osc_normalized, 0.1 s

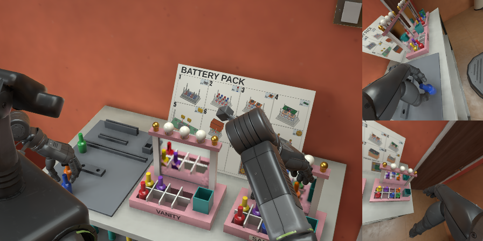R 458 -291 344, 0 0 -100, 96 -26 0, 96, tips 15 -12 123, 21 106 124, 4 106 125, -13 107 122, -28 104 102. L 301 329 74, 0 0 -100, -73 68 0, 27, tips 15 -26 125, 24 -68 126, 6 -68 125, -10 -41 66, -22 -39 59. Camera -201 -626 1039, 59 55 -59, 68 -73 -1

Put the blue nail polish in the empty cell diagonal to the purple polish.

[0.000, 0.000, 0.000, 0.000, 0.000, 0.000, -1.00, 0.000, 0.000, 0.000, 0.000, 0.000, 0.000, 0.000, 0.000, 0.000, 0.000, 0.000, 0.000, 0.000, 0.000, 0.000, 0.000, 0.000, 0.000, 0.000, 0.000, 0.000, 0.65, 0.000, -0.013, 0.000, 0.000, 0.012, 0.000, 0.000, 0.013, 0.000, 0.000, 0.000, 0.000, 0.000, 0.000, 0.000]
